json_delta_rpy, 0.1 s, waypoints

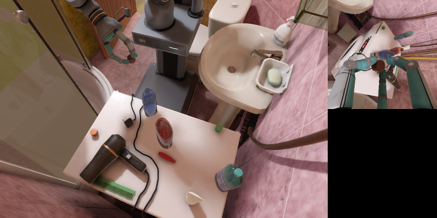R 446 36 219, 29 77 -57, 91 -3 42, 28, tips 0 -24 146, 17 10 145, -20 12 146. Camera 876 327 741, -44 -17 -88, -34 94 -2

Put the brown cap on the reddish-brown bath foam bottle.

{"arm": {"position": {"x": -7.7, "y": 38.3, "z": 11.0}, "rotation": {"roll": 0.3, "pitch": 0.3, "yaw": 11.3}, "grip": 0.08, "thumb": {"thumb_x": 0.0, "thumb_y": 7.5, "thumb_z": -3.0}, "index": {"index_x": -5.2, "index_y": -3.0, "index_z": -2.7}, "middle": {"middle_x": 8.5, "middle_y": -7.2, "middle_z": -3.8}}}
